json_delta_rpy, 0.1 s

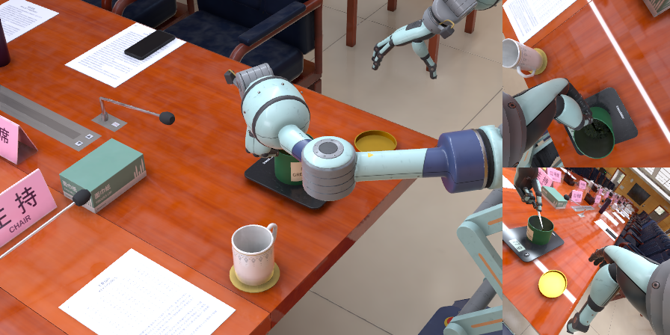R 465 -73 965, -1 0 -100, 97 26 -1, 96, tips 15 -21 117, 21 115 119, 4 116 120, -13 115 117. L 610 250 885, 4 -70 -72, 12 -71 70, 0, tips 16 -41 124, 19 -52 125, 7 -45 63, -10 -44 56. Camera -331 1417 2041, 51 -59 -63, -78 -62 -5

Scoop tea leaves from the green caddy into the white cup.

{"left": {"thumb": {"thumb_x": -2.7, "thumb_y": 6.7, "thumb_z": 3.3}, "index": {"index_x": -0.3, "index_y": -6.4, "index_z": 3.7}}}
